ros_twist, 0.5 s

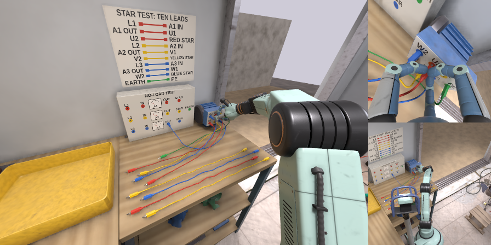R 623 -282 963, 79 20 -58, 30 -95 7, 4, tips 0 -13 133, 4 2 129, -12 7 134. Base. Head -24 30. Camera 99 173 1307, 79 -35 -51, -41 -91 0

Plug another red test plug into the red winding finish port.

twist: {linear: {x: -0.010, y: -0.001, z: -0.001}, angular: {x: 0.00, y: 0.00, z: 0.00}}
gripper: {position: 0.016}
thumb: {thumb_x: 0.000, thumb_y: -0.039, thumb_z: 0.019}
index: {index_x: 0.025, index_y: 0.016, index_z: 0.006}
middle: {middle_x: -0.042, middle_y: 0.030, middle_z: 0.030}
cmd_vel: {linear: {x: 0.000, y: 0.000}, angular: {z: 0.000}}
head: {pan: 0.00, tilt: 0.00}
